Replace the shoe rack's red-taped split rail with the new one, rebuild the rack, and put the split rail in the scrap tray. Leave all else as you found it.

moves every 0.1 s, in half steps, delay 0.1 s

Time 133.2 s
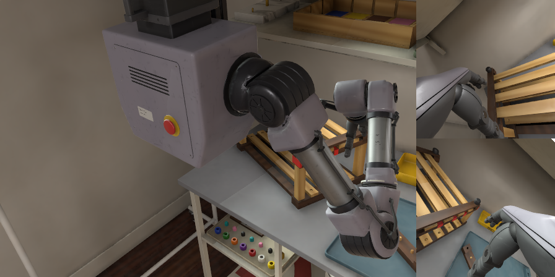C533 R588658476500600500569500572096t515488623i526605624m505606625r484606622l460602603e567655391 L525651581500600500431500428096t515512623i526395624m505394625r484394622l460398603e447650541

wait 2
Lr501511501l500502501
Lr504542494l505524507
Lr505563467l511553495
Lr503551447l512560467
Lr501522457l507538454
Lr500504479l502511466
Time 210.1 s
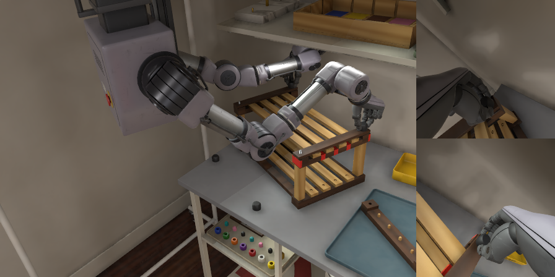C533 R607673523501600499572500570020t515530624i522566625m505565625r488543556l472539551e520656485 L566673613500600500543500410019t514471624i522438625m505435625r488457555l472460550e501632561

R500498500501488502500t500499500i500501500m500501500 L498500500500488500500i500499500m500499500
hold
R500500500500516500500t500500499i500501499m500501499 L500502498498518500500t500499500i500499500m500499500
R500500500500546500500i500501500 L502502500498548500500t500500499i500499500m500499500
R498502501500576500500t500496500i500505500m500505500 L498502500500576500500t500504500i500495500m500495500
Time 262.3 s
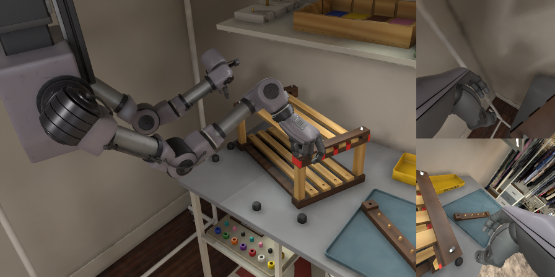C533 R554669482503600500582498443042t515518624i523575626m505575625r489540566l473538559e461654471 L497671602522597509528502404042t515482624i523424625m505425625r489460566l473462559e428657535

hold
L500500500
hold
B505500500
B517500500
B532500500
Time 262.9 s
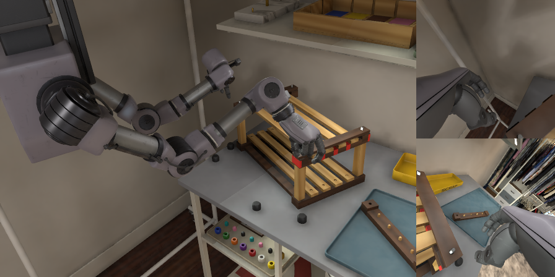C533 R554669482503600499581498442042t515518624i523575626m505575625r489540566l473538559e462654471 L498671602523597509528502404042t515482624i523424625m505425625r489460566l473462559e430656535

B543500500
B545500500
B535500500
B518500500
hold
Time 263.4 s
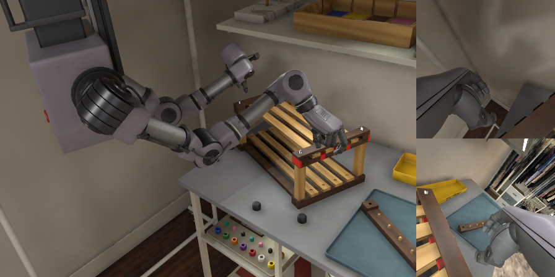C533 R573669490503600500582497442042t515518624i523575626m505575625r489540566l473538559e480654479 L517670610523597509528502404042t515482624i523424625m505425625r489460566l473462559e447656543

hold
hold
hold
hold
hold
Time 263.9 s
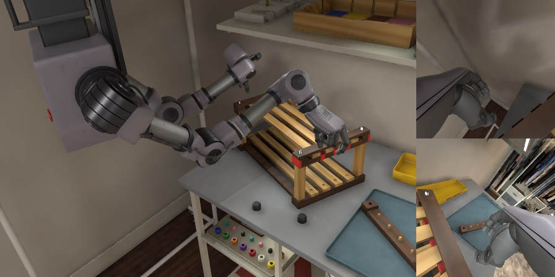C533 R573669490503600499582497442042t515518624i523575626m505575625r489540566l473538559e481654480 L517671610523597509528502404042t515482624i523424625m505425625r489460566l473462559e448656544

R501500506500506500500 L505500495500498502500
R501500515500514500500 L513498491499498506500
R502498527500522500500 L525496483498496510500
R504500536500530500500 L530496476495492513500
R503500540500536500500 L536496471494492515500
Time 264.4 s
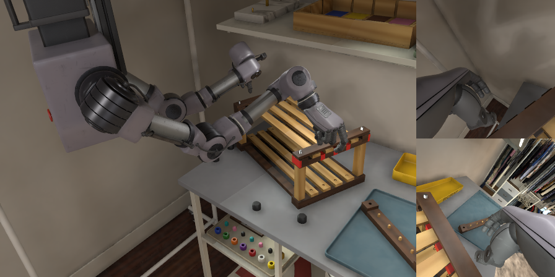C533 R573669495502600499574498433042t515518624i523575626m505575625r489540566l473538559e482651482 L521670608518598508530503405042t515482624i523424625m505425625r489460566l473462559e451653544

R504500542500538500500 L538496470494492517500
R504498542500538500500 L538496470494492517500
R502500542500536500500 L536496471494492515500
R500502533500530500500 L528498478497494514500
R501504523500522500500 L520502484498496510500
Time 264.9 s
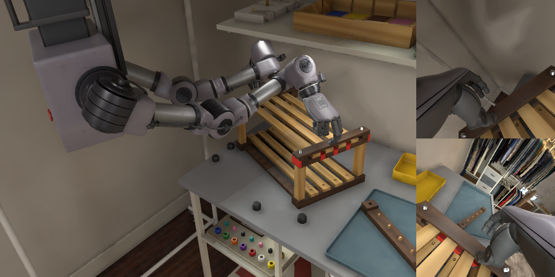C533 R574669506502600498547497412042t515518624i523575626m505575625r489540566l473538559e490637490 L530669600502600504537503407042t515482624i523424625m505425625r489460566l473462559e463639545

R501504513500512500500 L511502490
hold
L500502498
hold
R500500500 L500500500
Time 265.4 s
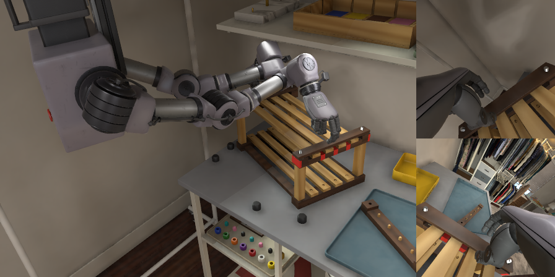C533 R574670508502600498540497408042t515518624i523575626m505575625r489540566l473538559e492630492 L532670598499600504538504408042t515482624i523424625m505425625r489460566l473462559e466634545

hold
hold
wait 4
L498500500
hold
hold
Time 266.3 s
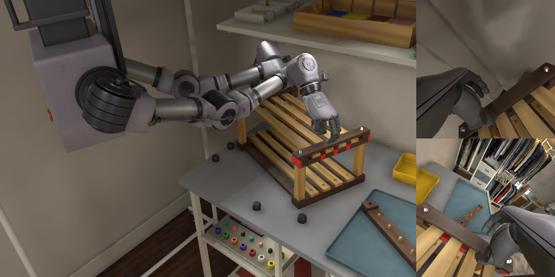C533 R574670508502600498540497409042t515518624i523575626m505575625r489540566l473538559e492630492 L531670598499600504538504408042t515482624i523424625m505425625r489460566l473462559e466634545

hold
R499506498500498500500i500499500 L502508499500498502500t500499500i500501500
R499516496 L503516497500496502500
R499524496500496500500 L503522497500494500500
R501526496500496500500t500502500i500498500m500498500 L503526497t500499500m500502500
R500524498t500506500i499495500m500494500 L500522498t500495500i500504500m500505500
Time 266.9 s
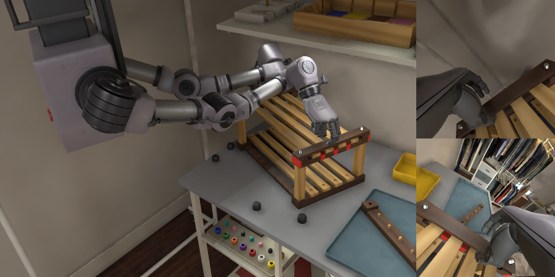C533 R574673507502600498542497409042t515518624i523575626m505575625r489540566l473538559e492632491 L532673597498600503541504409041t515481624i523425625m505425625r489460566l473462559e466633545

R500516500t500509500i499492500m500491500 L500516500t500492500i499507500m500508500
R500506500t500511500i499490500m500490500 Lt500490500i499510500m500510500
Rt500504500i499494500m500499500 Lt500490500i499510500m500505500
Rt501504499i500497499m500497499 Lt501500500i500499500m500501500
Rt502514496i500493498m500493497r500501498l500500498 L498504500t501491498i500502499m500504498r500500499l500500499
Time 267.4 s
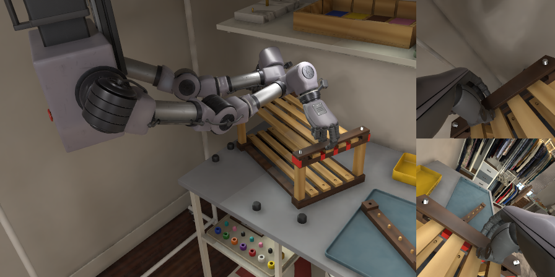C533 R574676507502600498543497410029t514524625i522568626m505568626r489540566l473538559e491634491 L532676597499600503541504409028t514476625i522433626m505433626r489460566l473462559e466633545

Rt502523493i499489496m500489495r500500497 Lt502481494i500507497m500509496r500500497l500500497
Rt502524492i499487496m500488495r500500497l500500497 Lt503475492i499511497m500512495
Rt502525492i499486496m500487495r500500497 Lr500500497
Rr500500497l500500498 Lt502476492i499512497m500513495r500500497l500500498
Rr500500497l500500498 Ll500500498
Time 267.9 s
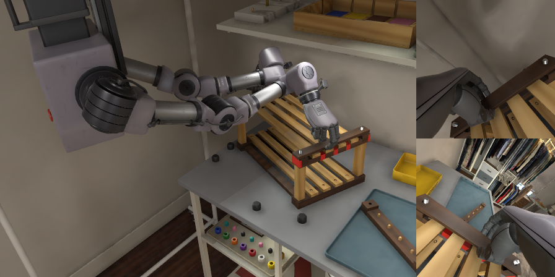C533 R574676507502600498543497410026t515526624i522567625m505568625r489540563l473538556e491634491 L532676597499600503541503409027t515474624i522433625m505433625r489460563l473462556e466633545

R500496500r500500497l500500498 L498498500500498500500r500500497l500500498
R498492500 L498494500r500499497l500499498
R498482500500500498500r500501497l500501498 L498484500500500498500
R498476500501500496500 L498476500503500497500r500499498l500499498
R500476500501500496500 L500476500503500497500
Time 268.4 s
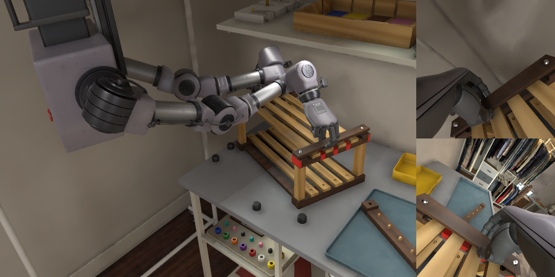C533 R574674507503600498543497410026t514526624i522567625m505567625r488541558l473538554e491634491 L532675597499600503542503409026t514474624i522433625m505433625r488459558l473462553e466633545

R500480500t503525492r500501499l500501498 L500478500
R500486500 L500484500t503476493r500499499l500499499
R500492500 L500492500
Li500503499m500518493r500499499l500499499
L500498500
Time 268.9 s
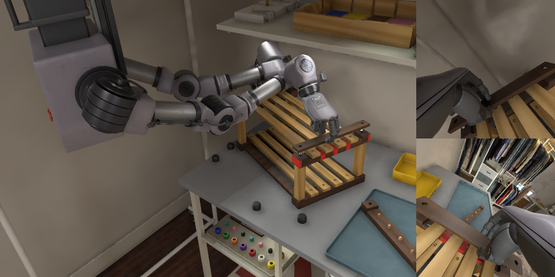C533 R574670507504600498543497410026t514526624i522567625m505567625r488542556l472539551e490634491 L532670597501600505542504409015t515468623i521444622m505431626r488458556l472460551e466634544

hold
Lt502482494i500501500m500520492r500499500
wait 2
L500500502500500498500
hold
L500500500501500496500
hold
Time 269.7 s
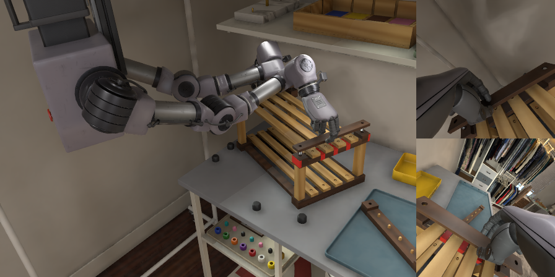C533 R574670507504600498543497410026t514526624i522567625m505567625r488542556l472539551e490634491 L532670597502600505541504409014t515468623i521446622m505431627r488457556l472460551e466634544

L500500498501500496500
L499500498
L497500497501498496500
L496500499503498497500
L498500501503500497500
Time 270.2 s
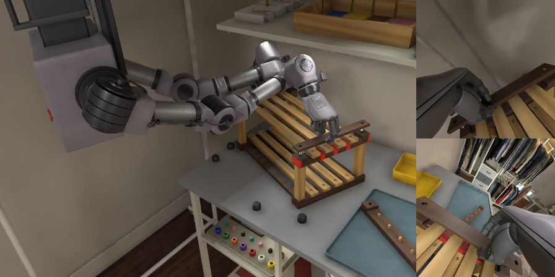C533 R574670507504600498543497410026t514526624i522567625m505567625r488542556l472539551e490634491 L532670597505600506542504409014t515468623i521446622m505431627r488457556l472460551e465636543

hold
L500500502500500498500
L500500500
L500500498500500498500
hold
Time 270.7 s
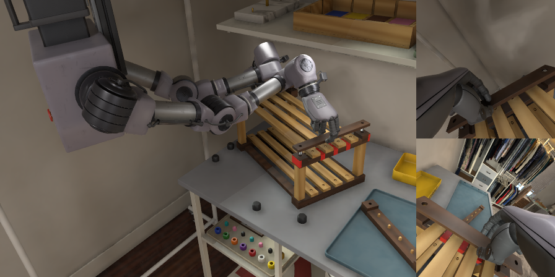C533 R574670507504600498543497410026t514526624i522567625m505567625r488542556l472539551e490634491 L531670597506599508542504409014t515468623i521446622m505431627r488457556l472460551e464638542

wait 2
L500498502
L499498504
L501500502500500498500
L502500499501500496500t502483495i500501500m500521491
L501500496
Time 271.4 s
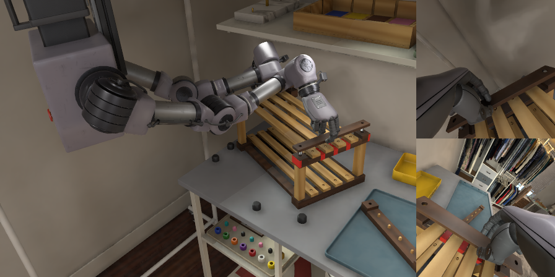C533 R574670507504600498543497410026t514526624i522567625m505567625r488542556l472539551e490634491 L532670597507599508542504409014t515467623i521446622m505431627r488457556l472460551e463638542

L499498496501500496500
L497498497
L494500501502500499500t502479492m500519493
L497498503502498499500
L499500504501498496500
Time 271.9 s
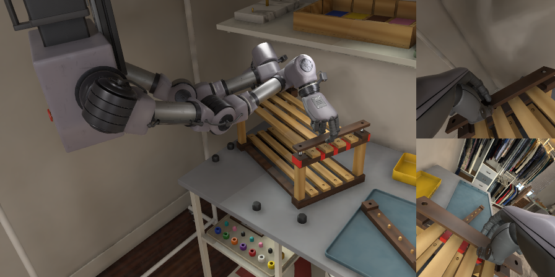C533 R574670507504600498543497410026t514526624i522567625m505567625r488542556l472539551e490634491 L531670597510599509542504409013t515467624i521447622m505431627r488457556l472460551e462640541

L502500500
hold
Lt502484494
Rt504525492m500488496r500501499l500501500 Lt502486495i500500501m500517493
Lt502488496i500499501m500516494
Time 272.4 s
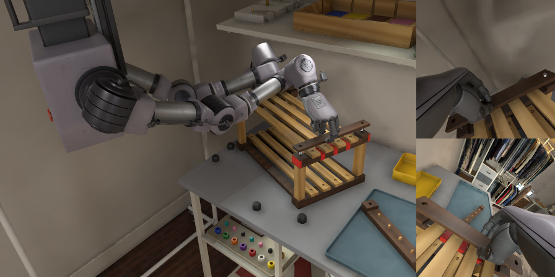C533 R574670507504600498543497410026t514526624i522567625m505567625r488542556l472539551e490634491 L531670597512599510542504410009t515464623i521447622m505432627r488457556l472460551e462640541

Lt501489496i500498501m500515494
Lt501491497i500497501m500514495
Lt501494498i500496501m500512495
Lt501495499m500511496
Lt500499499i501494501m500506497r500501502l500501502
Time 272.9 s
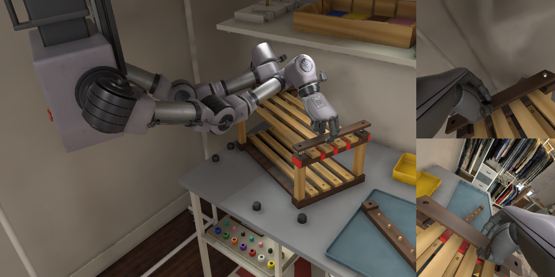C533 R574670507504600498543497410026t515526624i522567625m505567625r488543555l472540551e490634491 L531670597512599510542504410012t515466623i521444623m505433627r488457556l472460551e462640541

Lt500508501i501487502m500496499r500503506l501502505
Lt500514501i502483502m500489499r500501507l500501505
Lt500515501i501486501m500488500r500501506l500501505
Lt500510500r500501505l500501504
Lt500504500l500501503
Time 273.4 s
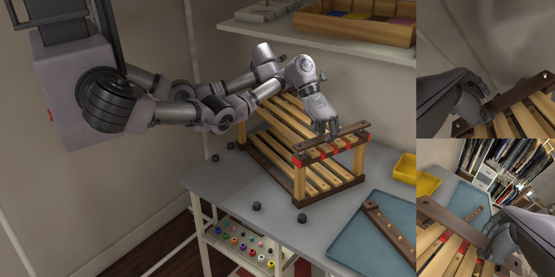C533 R574670507504600498543497410026t515526624i522567625m505567625r488543555l472540551e490634491 L531670597512599510542504410038t515479625i523426626m505426626r489459563l473462556e462640541

hold
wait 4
L500498498
hold
L500498500
hold
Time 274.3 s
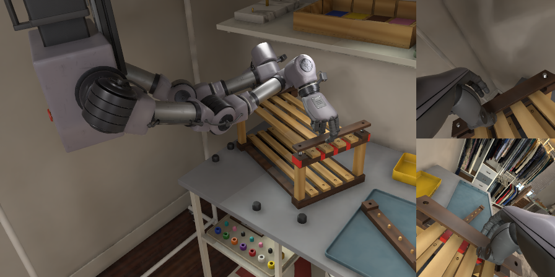C533 R574670507504600498543497410026t515526624i522567625m505567625r488543555l472540551e490634491 L531669597512599510542504410044t515483625i523424626m505423626r489460566l473463559e462640541

hold
L500498500
hold
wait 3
L504504501499500504500t500498500i500502500m500502500
L505510503496500509500
